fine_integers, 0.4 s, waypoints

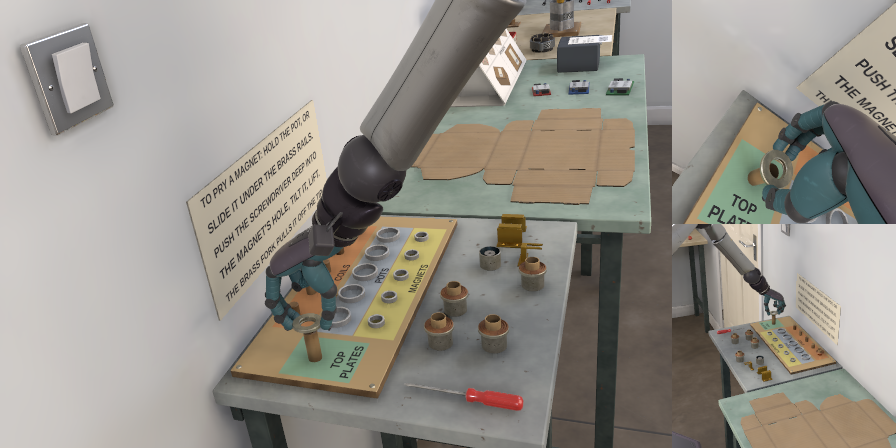R 665 176 64, 0 0 -100, 100 9 0, 34, tips 15 21 124, 24 71 125, 6 70 125, -10 43 56, -22 42 51. Base. Camera 242 772 554, 46 -77 -44, -88 -44 -15
66547,17592,6409,-21133,-23212,59,3357,1502,2145,12439,2371,7052,12507,606,6953,12527,-1032,4335,5602,-2218,4210,5072,0,0,0

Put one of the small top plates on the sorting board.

66625,17414,5409,-21137,-23211,50,1912,1557,2889,12319,2284,6755,12477,605,6646,12435,-1043,4354,5587,-2181,4211,5061,-2,-7,0
